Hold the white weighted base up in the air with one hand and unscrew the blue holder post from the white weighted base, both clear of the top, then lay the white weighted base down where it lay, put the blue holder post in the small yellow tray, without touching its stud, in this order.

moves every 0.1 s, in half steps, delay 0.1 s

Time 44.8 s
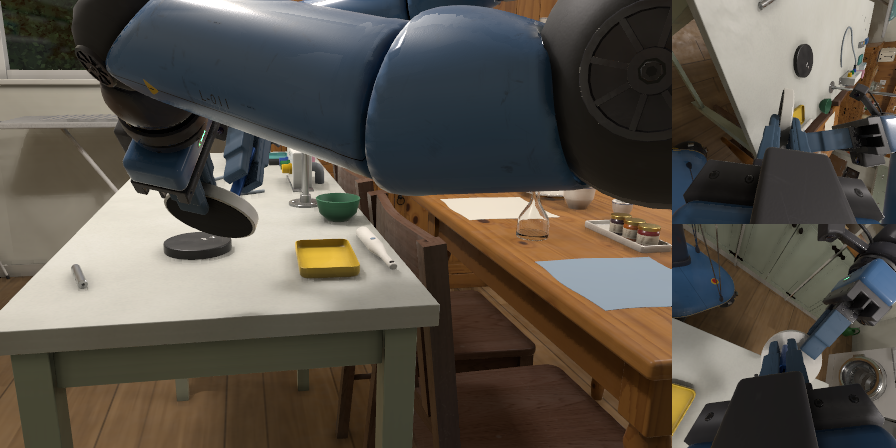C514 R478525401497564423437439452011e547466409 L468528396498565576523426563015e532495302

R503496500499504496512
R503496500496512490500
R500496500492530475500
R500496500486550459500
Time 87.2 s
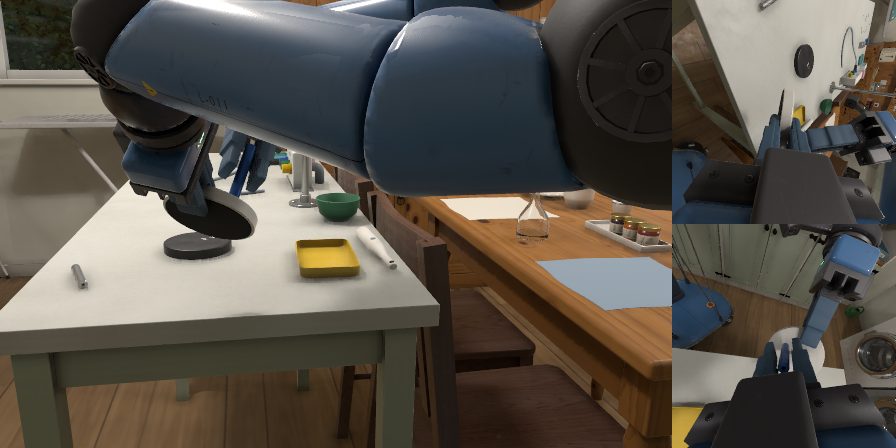C514 R478524402490558419414454478023e550468410 L468528396498565576523426563015e532495302

R497498500477578432500
R497500500476578433500
R496498498476578433500
R497498497475580432500
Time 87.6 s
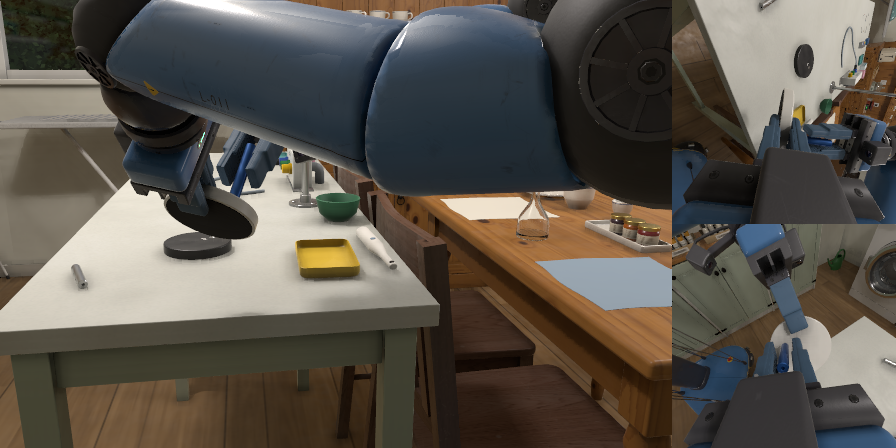C514 R477524402470554421407504538023e560481406 L468528396498565576523426563015e532495302

R497500500475580432500
R498502501475578432500
R498502501476578430500
R501502502476578430500
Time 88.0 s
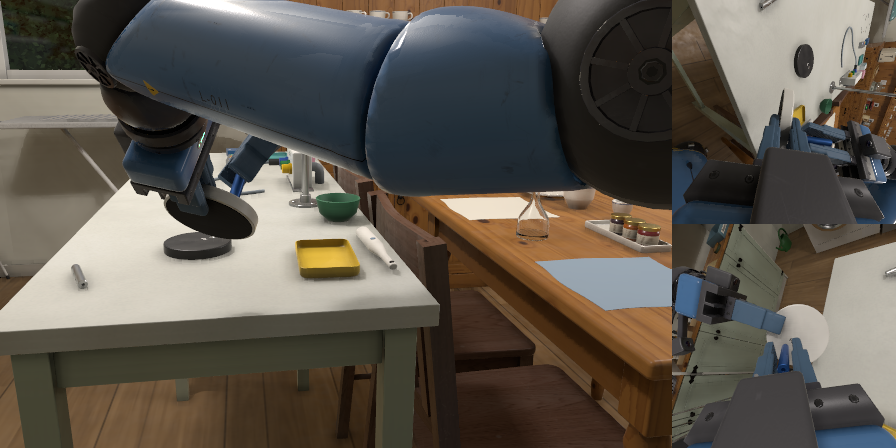C514 R476524403455560434459552575023e569491400 L468528396498565576523426563015e532495302

R501502502476578433500
R503502503476578433500
R503502503476580430500
R504502502475582429500
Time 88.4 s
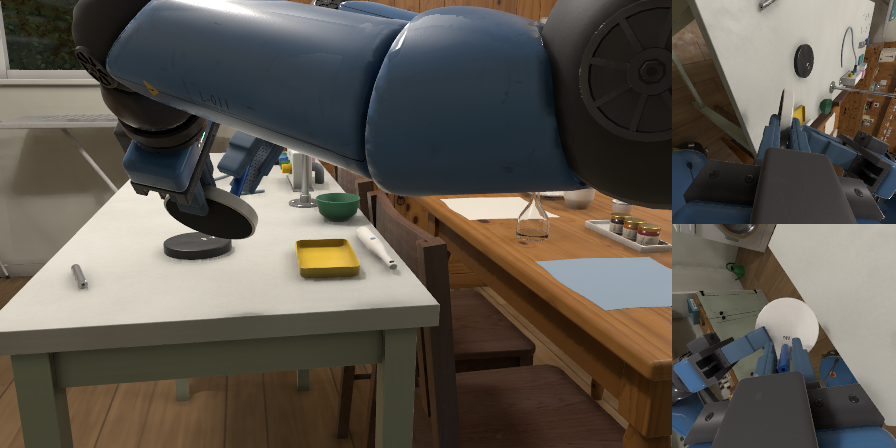C514 R476525404455573449536567565023e572494395 L468528396498565576523426563015e532495302

R506502500475582429500
R507500502475582429500
R507500502476582428500
R507500499476582428500
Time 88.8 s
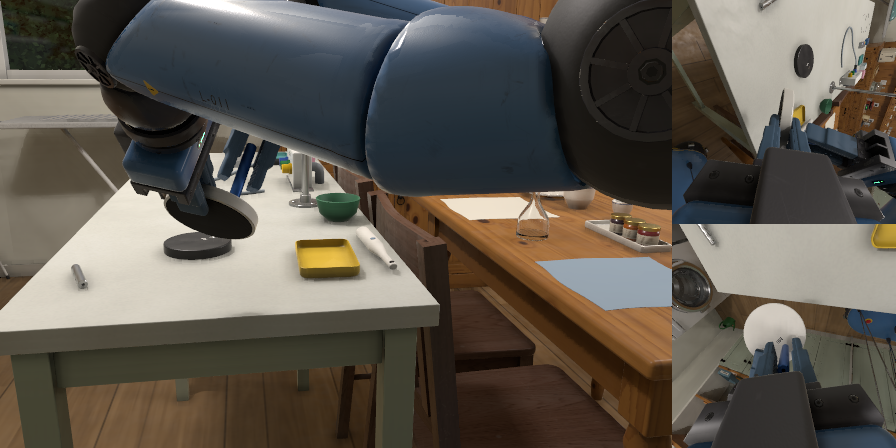C514 R477526404470585458592538511023e567491395 L468528396498565576523426563015e532495302

R507498496475582429500
R507496496475582429500
R507496496476582428500
R507496496476582428500
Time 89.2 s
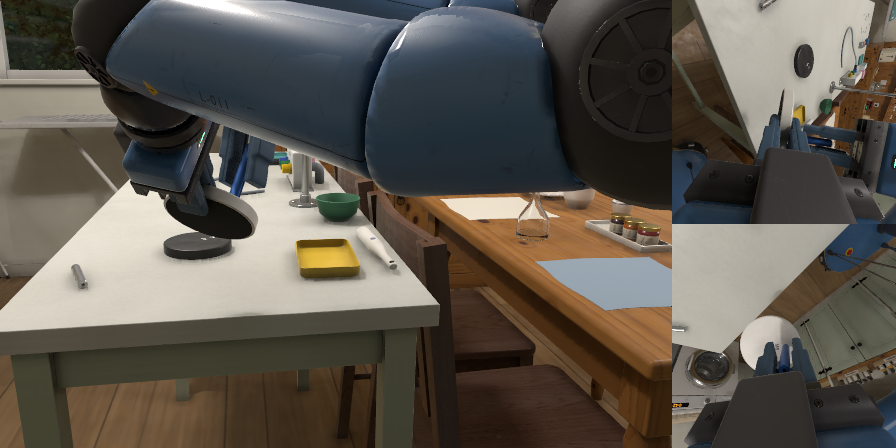C514 R478526404491588453585482450023e557483397 L468528396498565576523426563015e532495302

R506496495478582429500
R505494496476582430500
R505494496477578435500
R503494497482566444500
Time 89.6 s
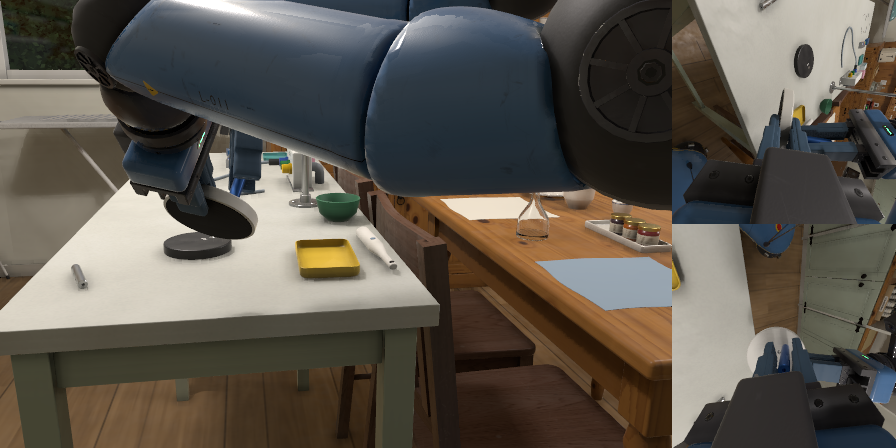C514 R479526403503579438520439423023e549472403 L468528396498565576523426563015e532495302

R502494496487546458500
R502496496494522481500
R502498499
hold
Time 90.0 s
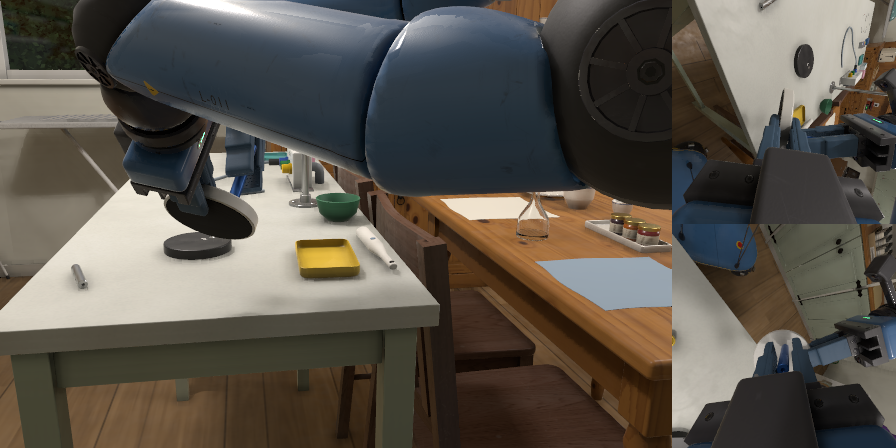C514 R479525402503572431482432428023e546466407 L468528396498565576523426563015e532495302

hold
R502498499501496504477
R503498500504488510500
R503500500510470526500
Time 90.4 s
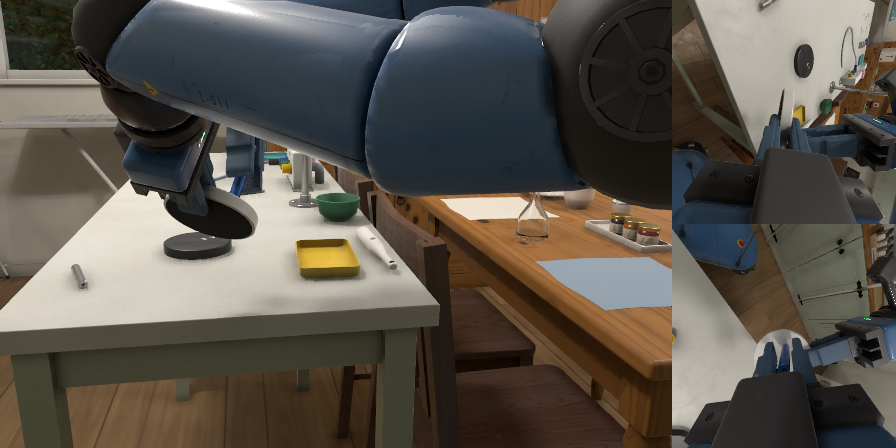C514 R479525403503573432486433427023e546467406 L468528396498565576523426563015e532495302

R503500500514452543500
R503502500519434558500
R500502503524422567500
R498500501525420571500
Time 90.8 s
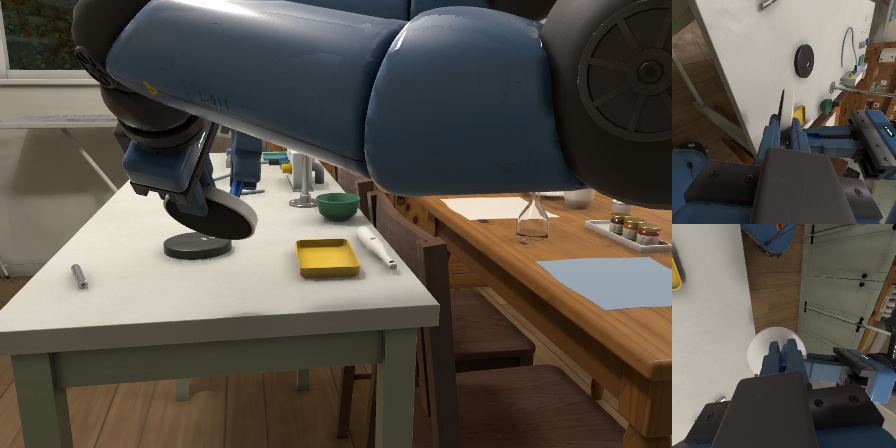C514 R478526403501582442539447425011e549473403 L468528396498565576523426564015e532495302

R498500501525418571500
R497500503525418571500
R496500501525418571500
R497500500525418571500
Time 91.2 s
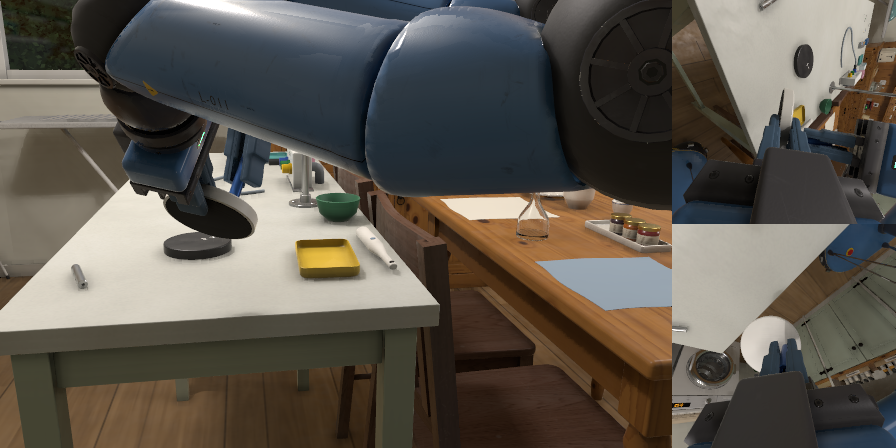C514 R478526404485589456593497463011e557483397 L468528396498565576523426563015e532495302

R496498498525418571500
R496496498525416571500
R497496497525416571500
R497496497525418571500
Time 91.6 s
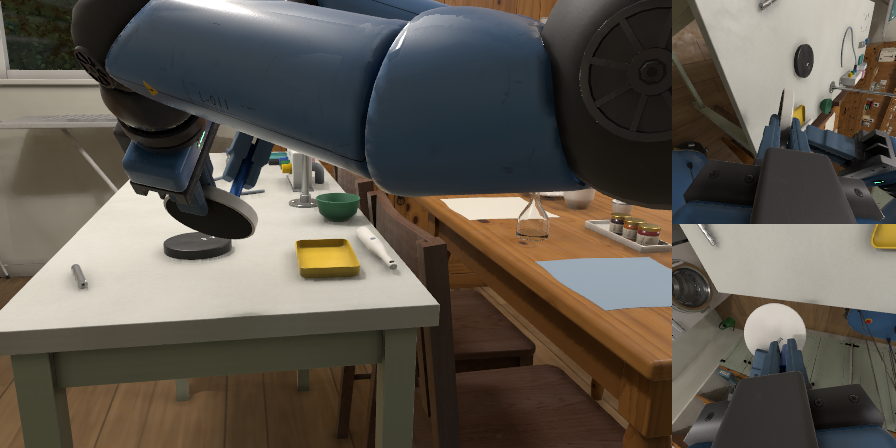C514 R476526404465583457583549527011e566491395 L468528396498565576523426563015e532495302

R499496496525418571500
R499494496525418571500
R500494494524420570500
R502494493525422568500
